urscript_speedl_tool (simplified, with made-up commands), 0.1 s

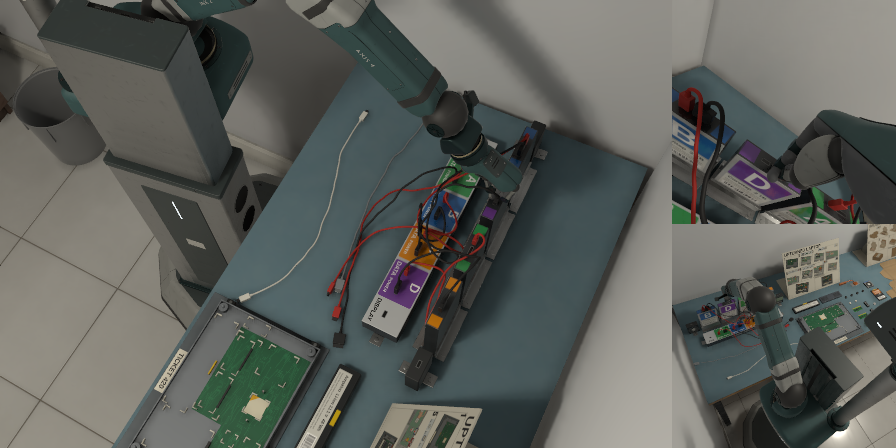R 204 1265 687, 0 100 7, 84 4 -55, 0, tips 9 46 123, 20 33 118, 7 45 63. Base. Camera 1431, -7 89 45, 100 7 0

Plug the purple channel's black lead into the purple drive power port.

speedl(in_tool([-0.012, -0.005, -0.003, 0.00, 0.00, 0.00]), a=5)
rq_move(255)
set_thumb([0.000, 0.000, 0.000])
set_index([0.000, 0.000, 0.000])
set_middle([0.000, 0.000, 0.000])
set_base([0.000, 0.000, 0.00])
